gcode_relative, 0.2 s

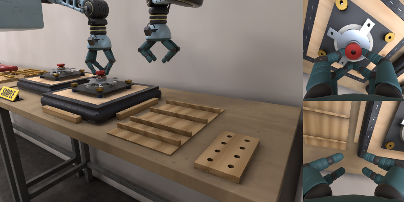R 464 -216 149, 0 0 -100, -18 98 0, 38, tips 19 -27 112, 19 27 111, -19 27 111, -19 -27 111. L 372 -11 122, -1 -1 -100, -50 87 0, 29, tips 18 22 130, 19 -23 131, -19 -6 125, -19 5 125. Base. Camera -182 -669 255, 76 58 -30, 60 -80 -3

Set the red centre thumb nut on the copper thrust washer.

T2 G91 G1 X1.3 Y-2.6 Z1.9 A0.4 B-0.2 C-11.9 S14.4
